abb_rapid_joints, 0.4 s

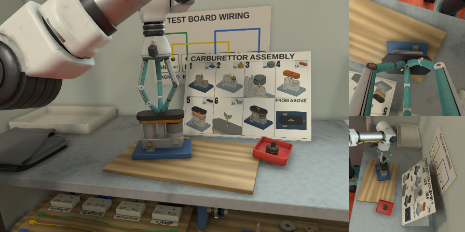R joints -8 123 13 114 -62 76 137, 421 -333 147, 0 0 -100, 33 94 0, 9, tips 0 -11 198, 11 2 198, -9 6 199. Torso joints 277. Base. Camera -323 -539 370, 93 21 -31, 20 -98 -6
MoveAbsJ [-7.7,122.6,12.9,113.9,-61.9,75.7,137.4], vmax, fine, tool0;
g_MoveTo 9.4;
Set_thumb [0.0,-10.7,198.4];
Set_index [11.1,1.6,198.0];
Set_middle [-9.5,6.4,198.7];
Set_torso [277.5];
Set_base [0.0,0.0,0.0];

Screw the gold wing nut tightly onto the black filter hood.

MoveAbsJ [-7.5,123.1,12.3,113.8,-61.5,75.1,141.2], vmax, fine, tool0;
g_MoveTo 14.1;
Set_thumb [0.0,-13.4,198.6];
Set_index [13.4,2.9,198.3];
Set_middle [-12.1,7.1,199.3];
Set_base [0.0,-0.1,0.0];
